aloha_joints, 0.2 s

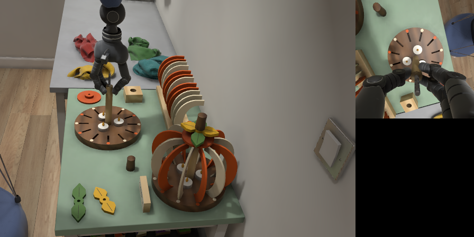R joints 111 28 -117 120 -67 8 22, 639 -82 180, 0 0 -100, -92 39 0, 13, tips 0 -18 177, 15 17 178, -15 17 178. Torso joints 690. Base. Camera 580 -1170 830, 23 79 -57, 97 -19 13
[1.936, 0.485, -2.039, 2.092, -1.165, 0.131, 0.387, 0.08, 0.000, -0.018, 0.177, 0.015, 0.017, 0.178, -0.015, 0.017, 0.178, 0.690, 0.000, 0.000, 0.000]

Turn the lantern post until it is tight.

[1.921, 0.491, -2.018, 2.091, -1.184, 0.127, 0.795, 0.00, 0.000, -0.009, 0.174, 0.015, 0.012, 0.176, -0.015, 0.012, 0.176, 0.690, 0.000, 0.000, 0.000]
